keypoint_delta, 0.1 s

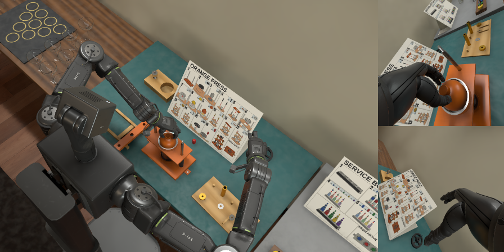R 281 1247 672, 6 91 42, 13 -42 90, 81, tips 12 -10 103, 20 89 104, 5 89 105, -8 33 56, -18 33 50. L -20 1435 821, -2 100 -1, -100 -2 -5, 34, tips 13 -16 105, 20 -62 105, 5 -63 106, -8 -34 55, -18 -33 49. Base. Camera 1622, 4 85 52, 100 -5 0

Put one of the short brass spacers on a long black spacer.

R497519500500493506493516476t500517502i500486501m500489500r500500499l500500500 L500479502500501500500501500t500500500i500500500m500500500r500500500l500500500 B500500500
